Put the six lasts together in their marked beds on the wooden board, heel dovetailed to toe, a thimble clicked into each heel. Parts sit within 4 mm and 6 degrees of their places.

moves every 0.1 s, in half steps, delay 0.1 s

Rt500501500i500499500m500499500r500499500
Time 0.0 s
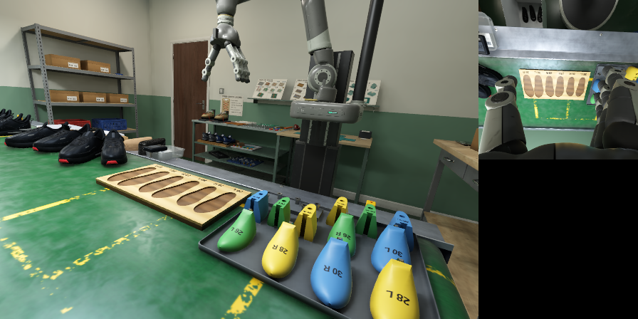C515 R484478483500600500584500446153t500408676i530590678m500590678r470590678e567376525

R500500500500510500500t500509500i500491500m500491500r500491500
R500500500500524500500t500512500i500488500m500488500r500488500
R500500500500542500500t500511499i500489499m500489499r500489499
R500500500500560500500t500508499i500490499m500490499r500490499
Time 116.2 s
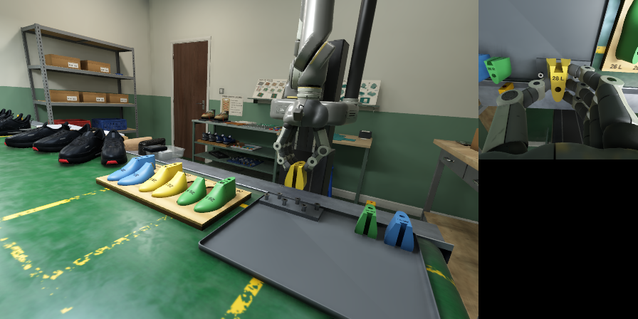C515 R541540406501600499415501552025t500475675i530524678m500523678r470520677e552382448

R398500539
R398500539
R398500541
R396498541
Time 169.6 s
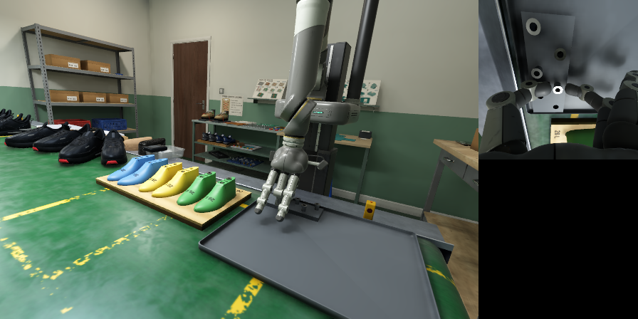C515 R540573408497600495448495415019t500478658i530622660m500520660r470623658e548406425

Rm500496500
Rt500503500
Rt500502498i500503497m500495497r500501499
Rt500507495i500499500m500486492r500498502
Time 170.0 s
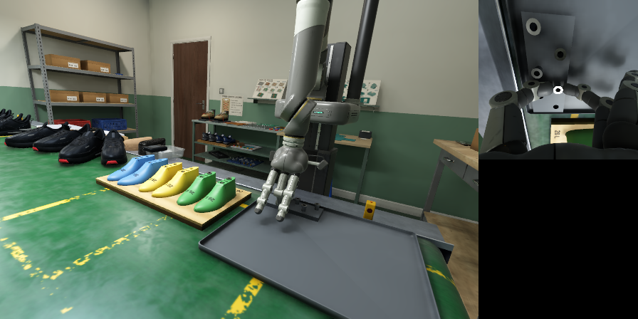C515 R540573408497600495448495415014t500480659i530621660m500517661r470623658e548406425

R500494500t500512492i500496503m500479487r500493505
R500482500t500510494i500493505m500482490r500491508
R500464500t500510495i500494504r500491507
R500442500t500509496i500497502m500485493r500494504
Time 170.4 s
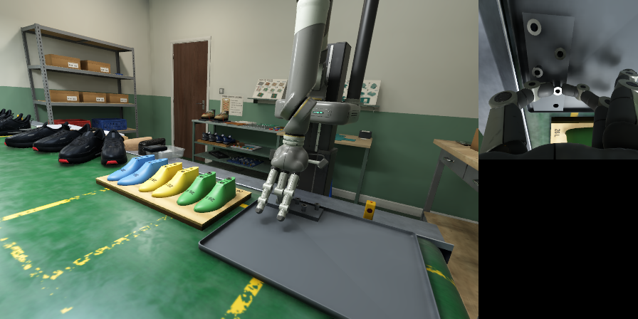C515 R540570408497600496448495415011t500481657i530611668m500515659r470614666e549403428

R494424502t500508496i500499500m500486493r500495503
R484414507t500507496m500487494r500494504
R463428514t500506497m500489495r500493504
R433462525502502500500i500504497m500490495r500493504
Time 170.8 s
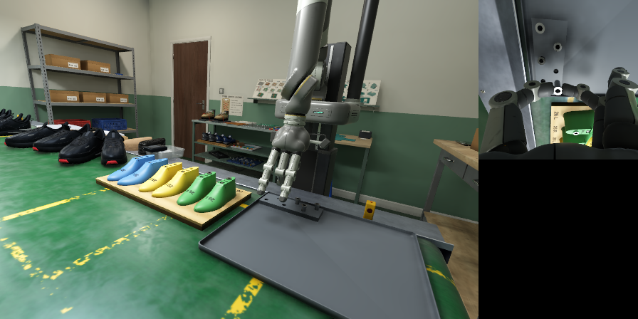C515 R538554409497600495448494415011t500481657i530603673m500515659r470608670e551390443

R410488533t500505498m500491496r500496502
R404498535r500496502
R406500537t500504498m500492496r500496502
R406500537r500496502
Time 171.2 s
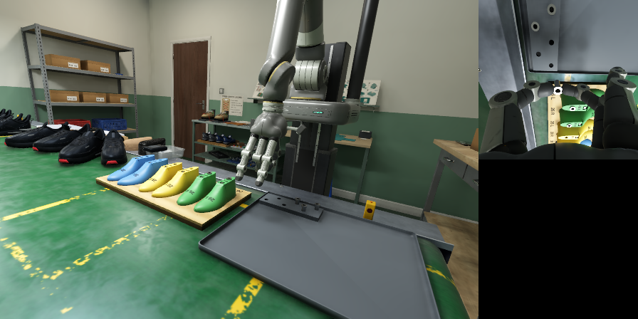C515 R519551417497600496447495415011t500481658i530602674m500515660r470602673e538390451

R404500535t500504498m500493497r500496502
R404500537
R406500537t500504498r500497501
R408500535
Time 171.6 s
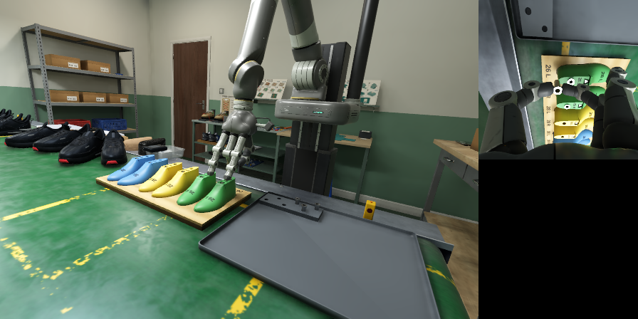C515 R498551425498600496447495415012t500481658i530602674m500515660r470598675e525392459

R406500535
R408500535r500499500
R412502534m500494497
R418506532
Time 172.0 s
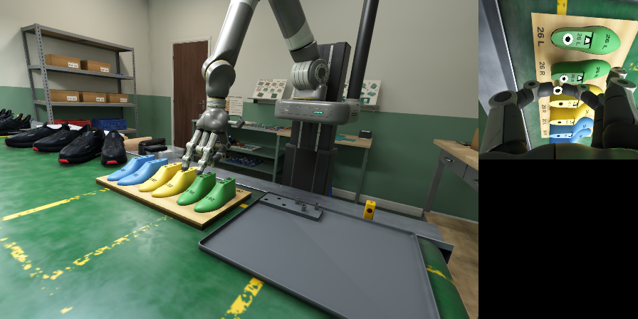C515 R477551432498600496447495415012t500481658i530602674m500515660r470595676e515396466

R429508528t500503499
R447506521
R471504511
R488502505
